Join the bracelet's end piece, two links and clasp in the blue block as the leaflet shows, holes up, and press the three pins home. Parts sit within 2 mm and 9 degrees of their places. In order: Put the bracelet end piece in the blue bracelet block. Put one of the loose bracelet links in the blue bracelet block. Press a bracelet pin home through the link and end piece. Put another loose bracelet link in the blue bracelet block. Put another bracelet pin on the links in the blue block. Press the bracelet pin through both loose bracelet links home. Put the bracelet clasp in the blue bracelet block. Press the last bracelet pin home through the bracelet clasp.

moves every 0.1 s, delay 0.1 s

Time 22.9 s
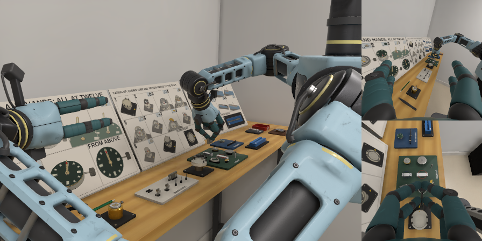C513 R528575525532582548583500445000t519493630i519506630m481508631r481492632e577512526 L452535387519507598596478483112t519566631i519434631m481434631r481566631e507564313

R547501553
R547500553
R547500553e550529488 Le499500501
R548500554502501499500e544522485
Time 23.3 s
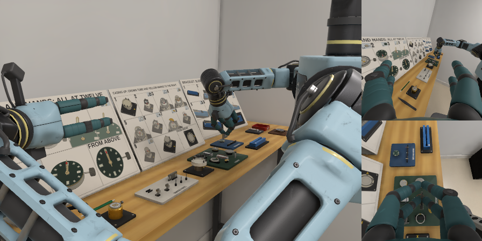C513 R545575546531582547583500444000t519493630i519506630m481508631r481492632e604528525 L452535388519507598596478483112t519566631i519434631m481434631r481566631e507564313

R549499554
R548498554
R547500553
R545502552
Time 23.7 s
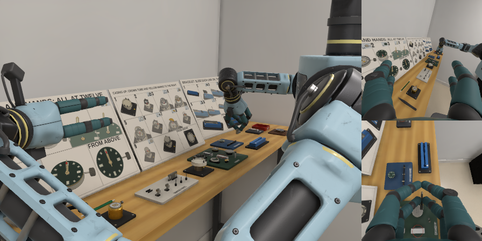C513 R560575565532582548583500444000t519493630i519506630m481508631r481492632e617533520 L452535388519507598596478483112t519566631i519434631m481434631r481566631e507564313

R543504549e516506490
R540508544501500499500e512506492
R536512539e507505495
R528517531e504503497
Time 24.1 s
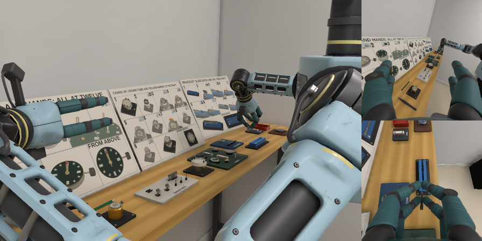C513 R573577581533582547582500443000t519493630i519506630m481508631r481492632e622535517 L452535388519507598596478483112t519566631i519434631m481434631r481566631e507564313

R521520522e504502497
R513519512
R507514505
R503508501501500500500
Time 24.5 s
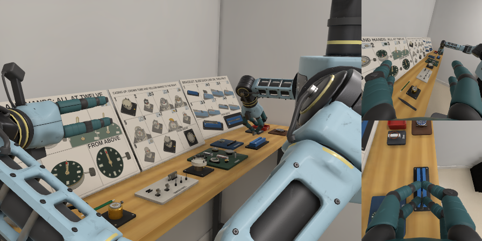C513 R579584587533581548582500443000t519493630i519506630m481508631r481492632e623536517 L452535388519507598596478483112t519566631i519434631m481434631r481566631e507564313

hold
hold
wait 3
R500498498
hold
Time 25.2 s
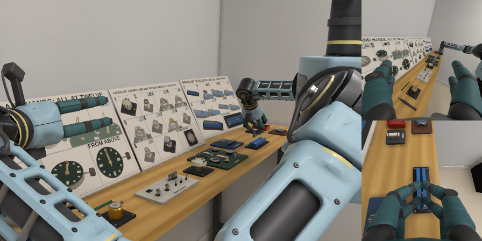C513 R579585587533581548582500443000t519493630i519506630m481508631r481492632e623535517 L452535388519507598596478483112t519566631i519434631m481434631r481566631e507564313

hold
R500499498
hold
hold
hold
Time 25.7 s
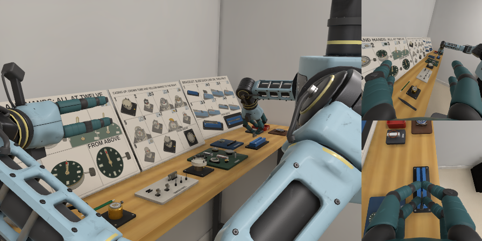C513 R579585587533581548582500443000t519493630i519506630m481508631r481492632e623535517 L452535388519507598596478483112t519566631i519434631m481434631r481566631e507564313

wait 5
R501503499
R501507499500499500500
R501512499500498500500
R501514499
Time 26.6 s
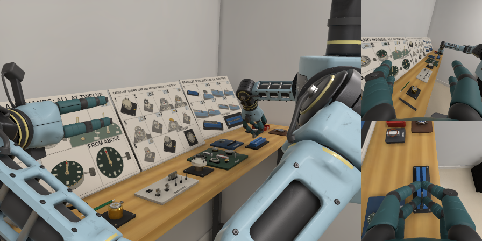C513 R579587587533581548583500444000t519493630i519506630m481508631r481492632e623535517 L452535388519507598596478483112t519566631i519434631m481434631r481566631e507564313

R501514499500498500500
R500511499
R500509499
R501506499
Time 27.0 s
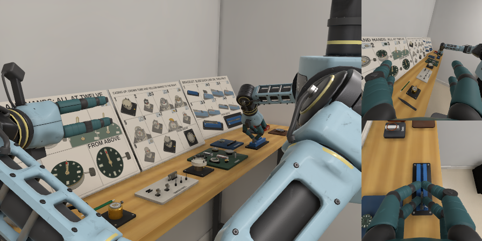C513 R578592587532581549584500445000t519493630i519506630m481508631r481492632e623535517 L452535388519507598596478483112t519566631i519434631m481434631r481566631e507564313

R501504499
hold
hold
hold
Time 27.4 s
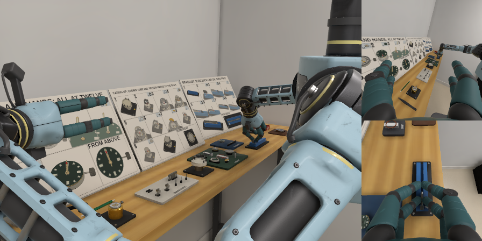C513 R578593587532581549584500445000t519493630i519506630m481508631r481492631e623535517 L452535388519507598596478483112t519566631i519434631m481434631r481566631e507564313

hold
Rt500500499i500498499m500496499r500504498
Rt500497500i500503500m500501499r500499499
Rt500494501i500507501m500505500r500495500
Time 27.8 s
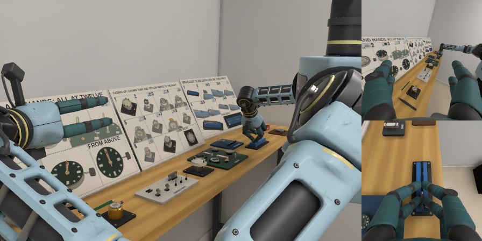C513 R578593587532581549584500445000t519492630i519506630m481509631r481491631e623535517 L452535388519507598596478483112t519566631i519434631m481434631r481566631e507564313

Rt500494501i500508501m500506500r500494500
Rm500506500r500494500
Rm500503500r500495500
hold
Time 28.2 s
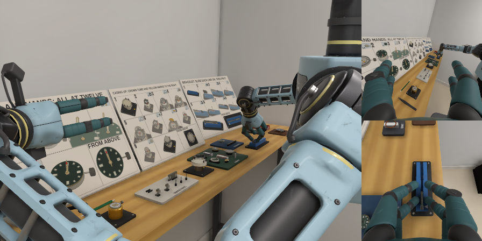C513 R578593587532581549584500445011t519486631i519514631m481515631r481485631e623535517 L452535388519507598596478483112t519566631i519434631m481434631r481566631e507564313

Rr500499500
Rr500501500
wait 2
R501494499
R500487499e502503498
R499476496e502503498
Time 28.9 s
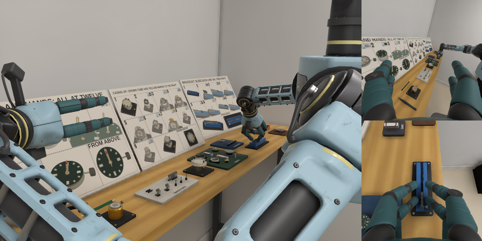C513 R579591587532581549584500446012t519486631i519514631m481515631r481485631e623535517 L452535388519507598596478483112t519566631i519434631m481434631r481566631e507564313

R495468492e501502499
R487463481e500499500
R477463468e496498503
R468470456e493498505
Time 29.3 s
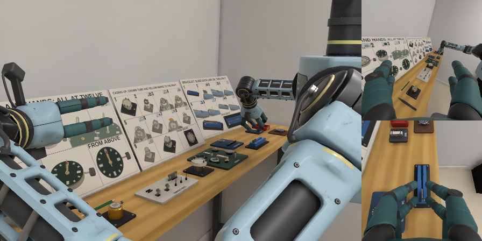C513 R575580582532581549584500446012t519486631i519514631m481515631r481485631e623536516 L452535388519507598596478483112t519566631i519434631m481434631r481566631e507564313

R463479449
R460489446
R459495445
R458498444
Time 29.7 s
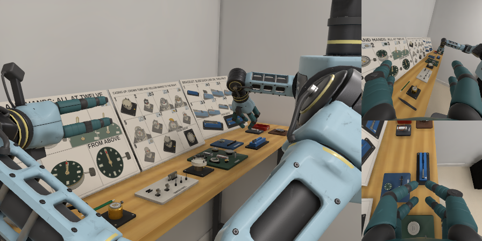C513 R562574564532581550584500446012t519486631i519514631m481515631r481485631e619534519 L452535388519507598596478483112t519566631i519434631m481434631r481566631e507564313

R458500443498500501500
R459500443
R459500443
R459500443
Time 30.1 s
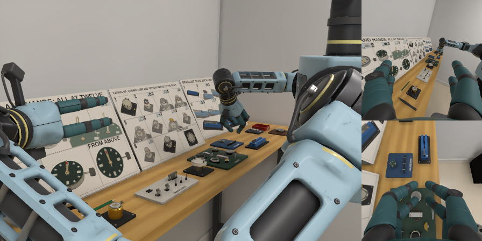C513 R549574547531581549584501446012t519486631i519514631m481515631r481485631e611530523 L452535388519507598596478483112t519566631i519434631m481434631r481566631e507564313

R459500443
R459500443
R459500443e436477503
R459500443e433476497
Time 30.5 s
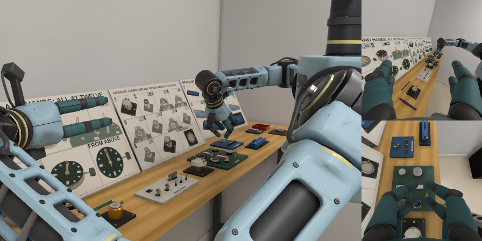C513 R534574525531581549584500446012t519486631i519514631m481515631r481485631e587521528 L452535388519507598596478483112t519566631i519434631m481434631r481566631e507564313

R459500444498500501500e433479491
R459500443e433476484
R459500443e432476476
R459500443e434474469
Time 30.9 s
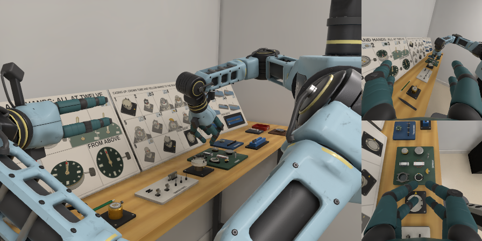C513 R520574506531582549584500446012t519486631i519514631m481515631r481485631e563513522 L452535388519507598596478483112t519566631i519434631m481434631r481566631e507564313

R459500444e437479463
R459501445e442486460
R460503445e448488457
R463507448498500501500e453493455
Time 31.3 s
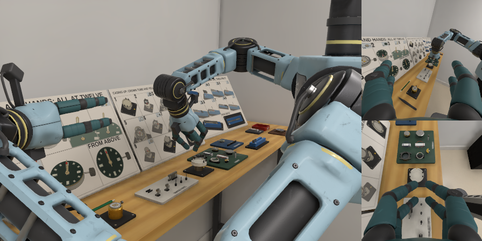C513 R506575487531582548584500446012t519486631i519514631m481515631r481485631e543507509 L451535387519507598596478483112t519566631i519434631m481434631r481566631e507564313

R466511452e459500457
R471518458e465509461
R475524465
R482529475499500502500
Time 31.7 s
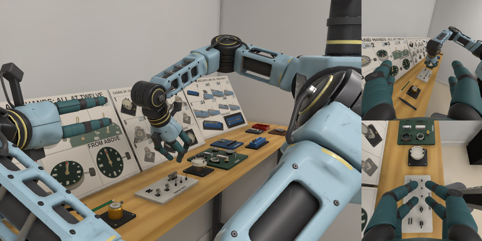C513 R495580471532582548584499446012t519486631i519514631m481515631r481485631e530508494 L451535387519507598596478483112t519566631i519434631m481434631r481566631e507564313

R489529484
R495524493
R499517497
hold
